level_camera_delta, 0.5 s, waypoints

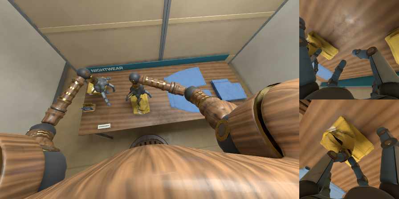R -102 850 441, 1 100 -7, -17 7 98, 0, tips 0 -11 178, 116 0 177, 0 7 176, -115 0 177. L -366 810 491, 33 94 5, -93 34 -15, 35, tips 0 27 179, 146 0 157, 0 -27 179, -145 0 158. Base. Camera 969, 0 89 45, 100 0 0

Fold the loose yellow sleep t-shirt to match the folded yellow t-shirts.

R494523533481501497500t500525481i501500500m500467473r500500500 L500500500t500499500i500500500m500500500r500500500 B500500500
